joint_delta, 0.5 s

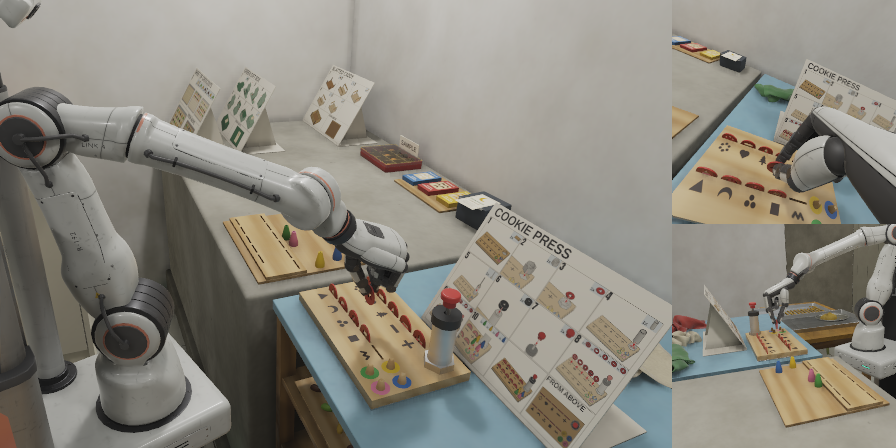R joints 35 -23 133 22 39 -38, 474 -163 943, 17 17 -97, 91 -42 8, 0, tips 22 56 176, 24 75 179, 9 64 89, -15 61 79, -31 60 72. Torso joints 356. Base. Camera -196 -792 1520, 60 67 -44, 76 -65 6

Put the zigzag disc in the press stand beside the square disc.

R647560516648527228500t502510497i501490497m500500500r500500500l501500500 B500500500
